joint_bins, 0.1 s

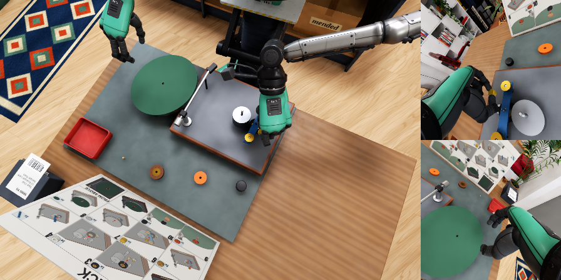R joints 103 75 -75 133 -108 86 -119, 442 -229 1050, -1 0 -100, 100 -8 -1, 48, tips 15 15 125, 24 79 126, 7 79 125, -10 40 66, -21 39 59. L joints 124 45 -120 122 -121 82 -69, 502 171 947, 7 3 -100, -86 -50 -7, 4, tips 18 -33 106, 18 -59 108, 6 -45 63, -10 -41 57, -22 -41 51. Torso joints 231. Base. Camera 745 163 1588, -25 -18 -95, -40 92 -6

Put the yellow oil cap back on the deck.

128 128 128 128 128 128 128 129 128 128 128 128 128 128 128 128 128 128 128 128 128 128 128 127 125 129 131 129 131 133 0 128 128 128 128 128 128 128 128 128 128 128 128 128 128 128 128 128 128 128
